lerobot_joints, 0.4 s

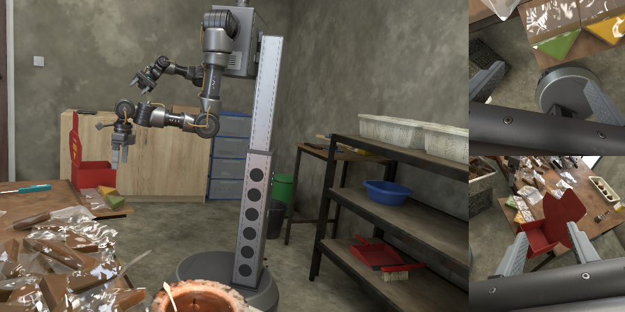R joints 53 30 -50 85 -63 16 0, 556 -57 448, -2 90 -43, 77 29 57, 54. L joints -3 0 22 105 9 -100 -16, 368 402 184, 4 1 -100, 25 -97 0, 110. Torso joints 901. Base. Camera -340 1632 522, 21 -96 -19, -97 -23 10
{"right_j1.pos": 53.2, "right_j2.pos": 30.1, "right_j3.pos": -50.1, "right_j4.pos": 84.7, "right_j5.pos": -63.0, "right_j6.pos": 16.4, "right_j7.pos": 0.5, "right_grip.pos": 49, "left_j1.pos": -3.1, "left_j2.pos": 0.4, "left_j3.pos": 21.8, "left_j4.pos": 105.0, "left_j5.pos": 9.4, "left_j6.pos": -100.1, "left_j7.pos": -16.3, "left_grip.pos": 100, "t1.pos": 900.6, "forward.pos": 0.0, "left.pos": 0.0, "turn_left.pos": 0.0}

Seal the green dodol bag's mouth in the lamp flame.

{"right_j1.pos": 53.3, "right_j2.pos": 30.1, "right_j3.pos": -50.1, "right_j4.pos": 84.6, "right_j5.pos": -63.1, "right_j6.pos": 16.5, "right_j7.pos": 0.5, "right_grip.pos": 49, "left_j1.pos": -3.2, "left_j2.pos": 0.6, "left_j3.pos": 21.3, "left_j4.pos": 105.2, "left_j5.pos": 9.8, "left_j6.pos": -100.2, "left_j7.pos": -16.3, "left_grip.pos": 100, "t1.pos": 891.7, "forward.pos": 0.0, "left.pos": 0.0, "turn_left.pos": 0.0}
